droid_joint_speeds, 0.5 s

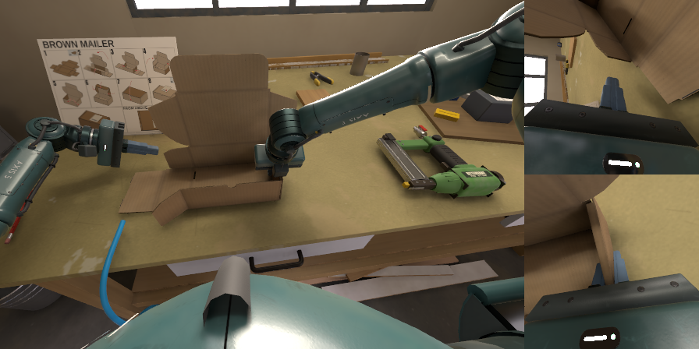R joints 111 24 -125 108 -106 56 -89, 500 -89 23, 42 2 -91, 0 -100 -2, 9. L joints 49 41 -31 65 -72 78 -155, 589 242 58, 24 -84 -48, -24 43 -87, 0. Torso joints 286. Base. Head -7 46. Camera 109 -10 416, 69 -8 -72, -12 -99 0

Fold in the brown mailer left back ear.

[0.00, 0.00, 0.00, 0.00, 0.00, 0.00, 0.00, 1.00, -0.17, 0.00, -0.03, 0.38, -0.10, -0.27, 0.13, 1.00, 0.000, 0.000, 0.000, 0.000, 0.00, 0.00]
